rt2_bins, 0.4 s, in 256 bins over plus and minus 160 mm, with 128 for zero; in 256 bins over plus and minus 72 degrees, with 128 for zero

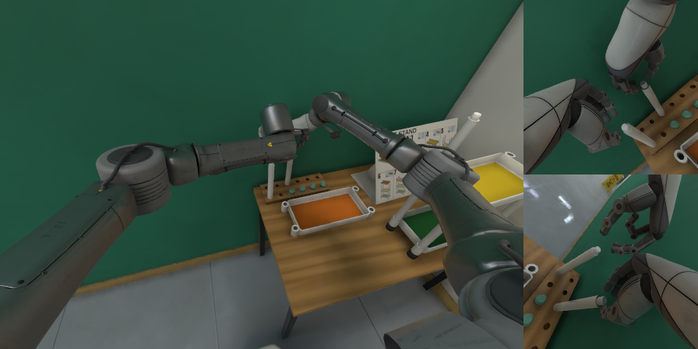R 765 -316 238, 33 -7 -94, 18 98 -1, 25, tips 15 30 134, 26 71 135, 7 71 135, -11 43 71. L 711 -211 264, 1 4 -100, -99 13 -1, 25, tips 15 -30 134, 26 -72 135, 7 -71 135, -11 -43 71. Base. Head -15 45. Camera 135 -24 774, 68 -18 -71, -26 -97 0

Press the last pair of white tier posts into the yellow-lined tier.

0 128 128 128 128 128 128 194 128 128 128 128 128 128 128 128 128 128 128 128 130 125 112 126 129 131 192 128 128 128 128 128 128 128 128 128 128 128 128 128 128 128 128 128
